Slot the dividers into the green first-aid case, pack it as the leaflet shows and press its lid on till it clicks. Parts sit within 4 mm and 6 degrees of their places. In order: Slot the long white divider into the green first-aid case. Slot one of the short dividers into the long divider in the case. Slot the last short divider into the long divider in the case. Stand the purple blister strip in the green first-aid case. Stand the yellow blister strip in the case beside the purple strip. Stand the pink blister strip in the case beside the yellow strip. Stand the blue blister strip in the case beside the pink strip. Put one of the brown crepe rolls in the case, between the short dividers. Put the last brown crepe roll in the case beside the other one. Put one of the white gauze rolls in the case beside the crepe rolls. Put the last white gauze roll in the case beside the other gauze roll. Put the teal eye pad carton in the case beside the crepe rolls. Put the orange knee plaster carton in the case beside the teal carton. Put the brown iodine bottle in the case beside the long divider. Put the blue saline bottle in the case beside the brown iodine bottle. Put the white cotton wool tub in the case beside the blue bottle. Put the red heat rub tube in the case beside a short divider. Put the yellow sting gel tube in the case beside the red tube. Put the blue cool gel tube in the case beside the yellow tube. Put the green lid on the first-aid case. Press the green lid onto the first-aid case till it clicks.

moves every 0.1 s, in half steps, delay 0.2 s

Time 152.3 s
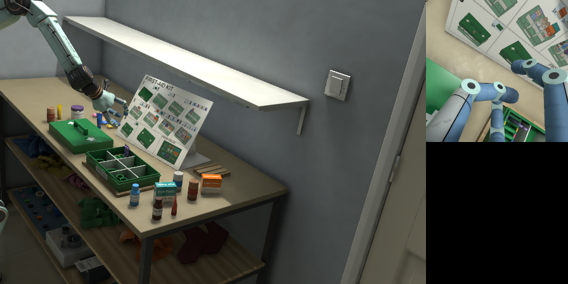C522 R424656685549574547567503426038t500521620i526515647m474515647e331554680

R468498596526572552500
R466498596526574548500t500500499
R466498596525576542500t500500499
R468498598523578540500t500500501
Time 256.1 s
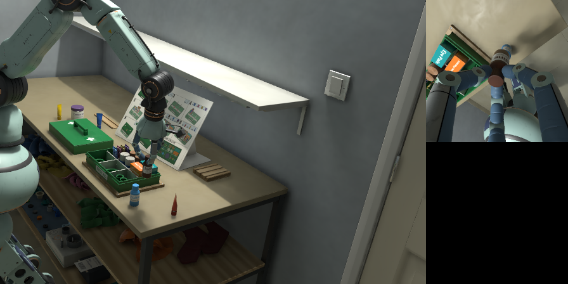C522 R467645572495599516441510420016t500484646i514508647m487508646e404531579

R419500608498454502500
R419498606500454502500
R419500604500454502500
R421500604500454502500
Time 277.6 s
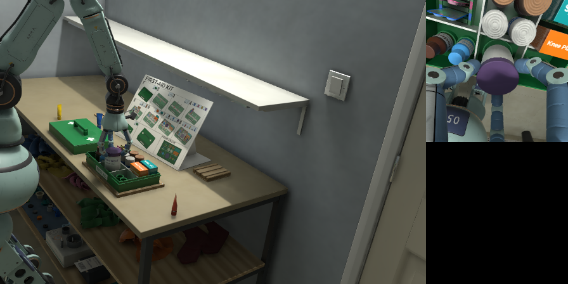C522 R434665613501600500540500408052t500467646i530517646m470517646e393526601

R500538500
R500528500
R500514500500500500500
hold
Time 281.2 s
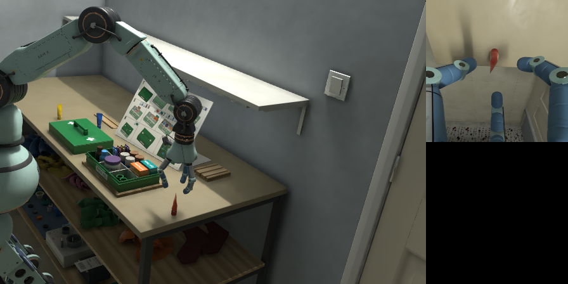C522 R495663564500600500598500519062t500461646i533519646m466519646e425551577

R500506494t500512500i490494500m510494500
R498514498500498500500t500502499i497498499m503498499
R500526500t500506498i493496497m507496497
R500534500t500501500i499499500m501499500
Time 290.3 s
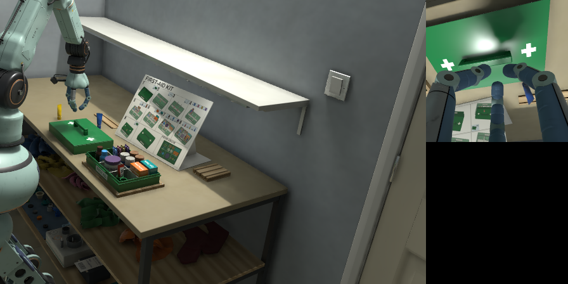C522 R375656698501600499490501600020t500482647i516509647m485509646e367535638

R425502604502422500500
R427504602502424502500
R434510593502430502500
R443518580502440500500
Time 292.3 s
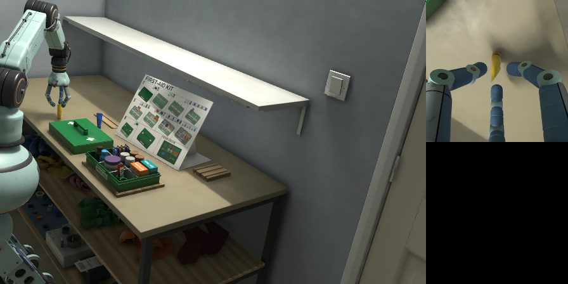C522 R347671738500600500410500544032t500476647i520512647m479512646e353565664

Rt500505500i495497500m504498500
hold
Rt500505500i495497500m504498500
Rt500505500i495497500m504498500
Rt500505500i495497500m504498500
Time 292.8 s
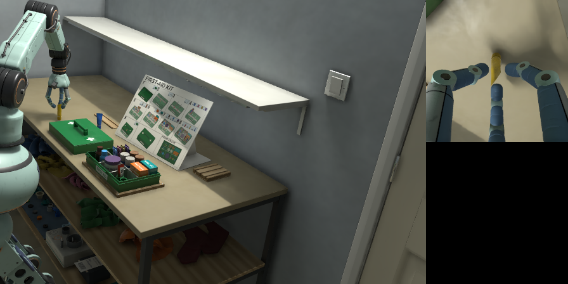C522 R347672738501600500410500544024t500480647i517510647m482510647e353565664

Rt500505500i495497500m504498500
Rt500505500i495497500m504498500
Rt500505500i495497500m504497500
Rt500505500i494497499m504497500
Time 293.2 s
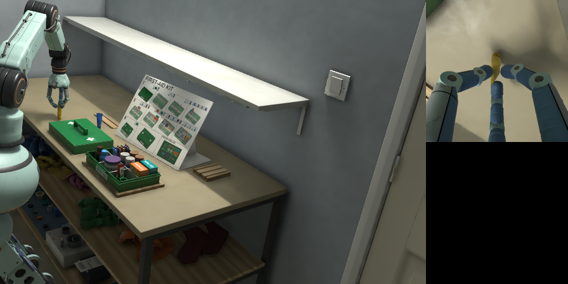C522 R347672738501600500410500544012t500486647i511506647m486508647e353565664

Rt500502499i497498498m502499499
Rt500505497i494496496m506497497
Rt500507495i492494494m508495494
Ri494494496m506495496
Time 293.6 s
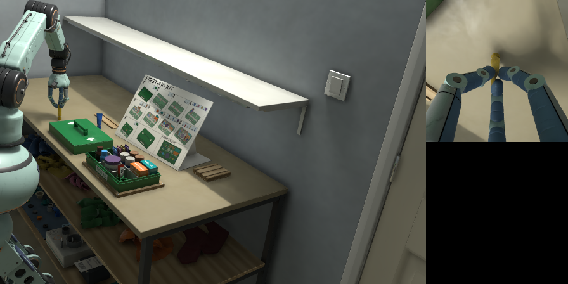C522 R347672738501600500410500544007t500488647i508506647m489507647e353565664

Rt500508496i494493496
Rt500508497m502496499
hold
hold
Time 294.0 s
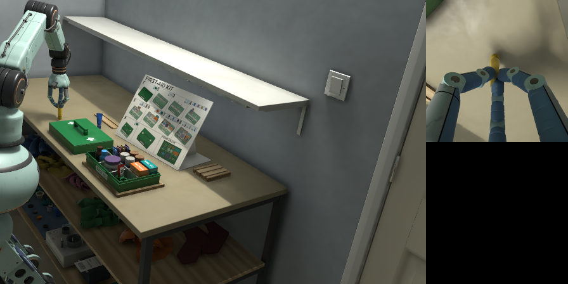C522 R347672738501600500410500544003t500489646i506505646m492506645e353565664

R500472500
R500442500i495492496m502495498
R502418496
R507408491
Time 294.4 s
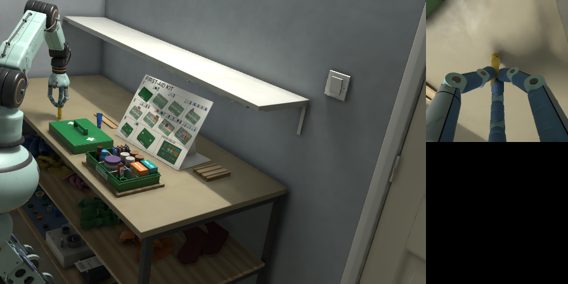C522 R347668739501600500410500544003t500489647i506505646m492506645e353562662

R518404475500502500500
R532412456498504500500
R550432430498506500500
R564456409500510500500t500508496i496492496
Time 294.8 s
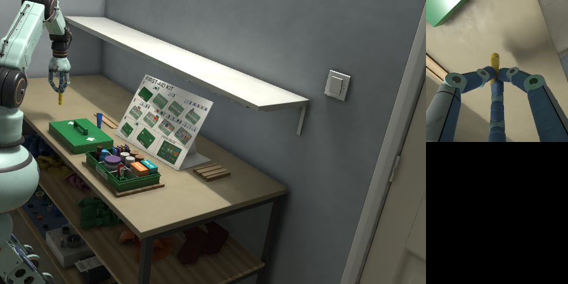C522 R348651736501600501410500544003t500489647i506505646m492505645e354553656

R572478400500510500500
R577492394498510500500
R577498392498510500500m501496499
R577500390498512500500
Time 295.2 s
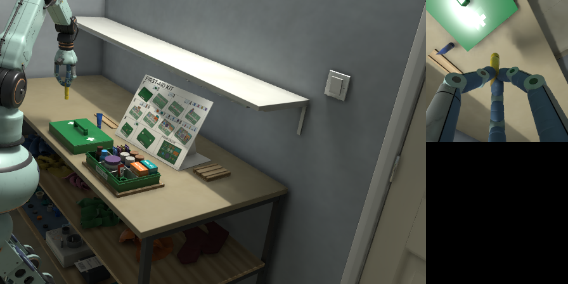C522 R363640715500600501414500551003t500489647i506505646m492505645e363534637

R575500392498512500500
R575500392498510500500
R577500392498510500500
R579498392498510500500
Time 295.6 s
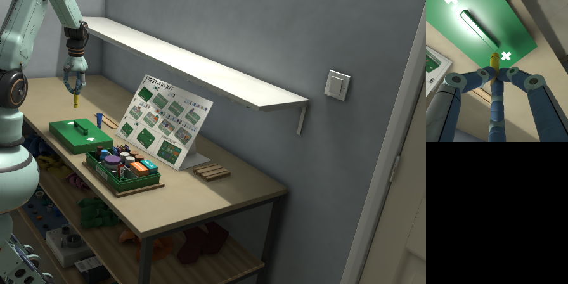C522 R378640694500600501418499557003t500489647i506505646m492506646e367526624

R577498394498510500500t500509496i497492497m500495499
R577500392498512498500
R579500392498512498500
R579500390498510500500
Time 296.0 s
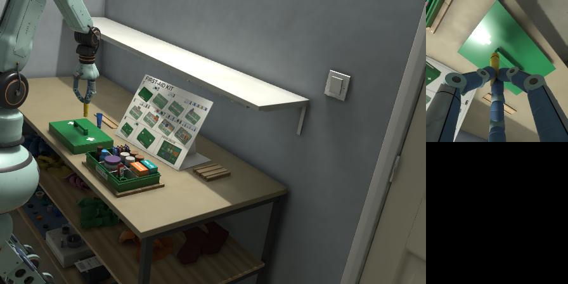C522 R395640670499600501422499563003t500489647i506505646m492505646e370521609

R579500392498510500500
R579500392498512498500
R577500392498512498500
R579500392498510500500
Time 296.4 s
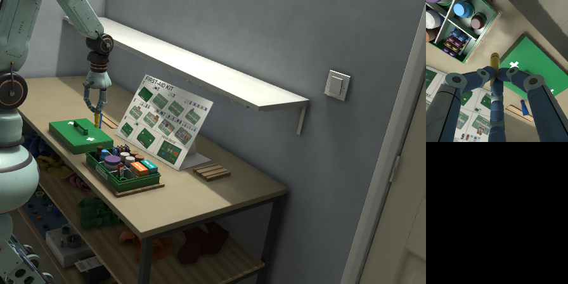C522 R414640643499600502429498570003t500489647i506504646m492505646e370518597

R579500392498510500500
R579500392498510498500
R577508396498510498500
R572520405498510500500
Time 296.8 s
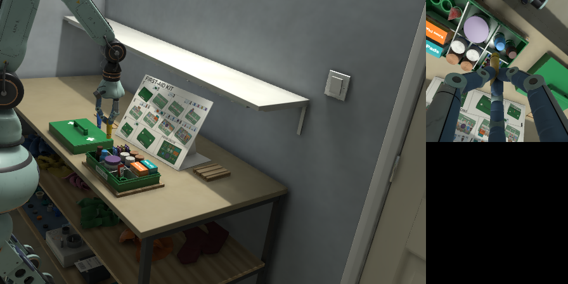C522 R428640623499600502434498575003t500489647i506504646m492505646e372518594

R561538421498508500500
R545554439496506498500
R529566462
R516570481498502498500
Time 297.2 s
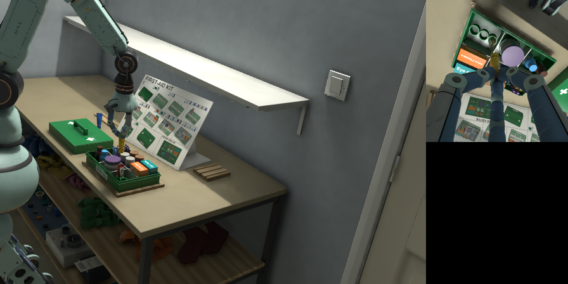C522 R443645601499600502440498580003t500489647i506504646m492505646e386522592

R506562495
R502550498
R500528500500500500500
hold
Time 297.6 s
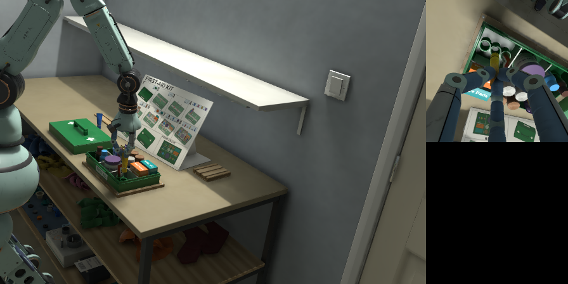C522 R447659597500600501441499581003t500489647i506504646m492505646e397527593

hold
hold
R498502500502498498500
R498506500
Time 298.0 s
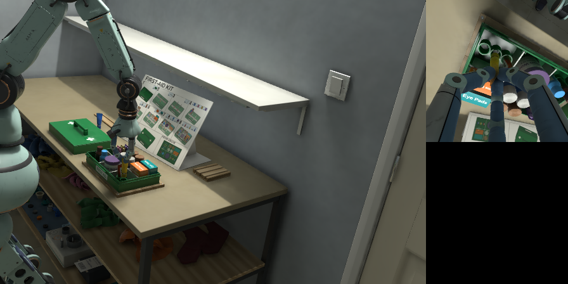C522 R447662597500600501441499581003t500489647i506504646m492505646e398528593

R498522500
R498540502
R500542500
R500532500
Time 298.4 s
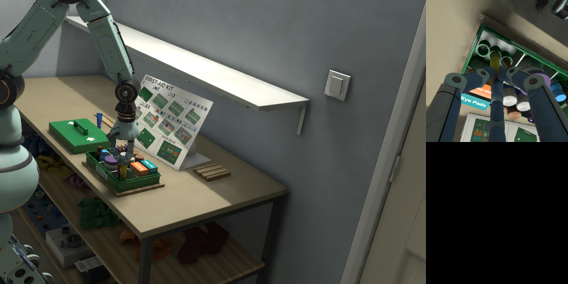C522 R446666597500600502440499580003t500489647i506504646m492505646e401530594

R500518500
R500506500
hold
hold
